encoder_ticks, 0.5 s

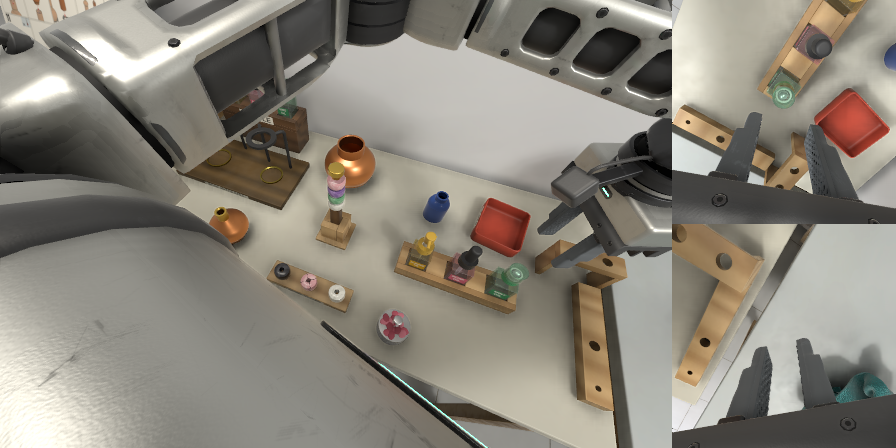R joints 77 46 -79 75 -99 90 -31, 530 -300 144, 0 0 -100, 86 -51 0, 23. L joints 96 -1 -98 81 -82 83 -154, 409 -85 189, 0 0 -100, 82 58 0, 39. Torso joints 396. Base. Head 37 57. Camera 96 42 505, 43 33 -84, 60 -80 0
2930,2567,1154,2905,921,3071,1699,23,3146,2033,932,2968,1112,2990,301,39,396,0,0,2048,2468,2698

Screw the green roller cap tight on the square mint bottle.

done
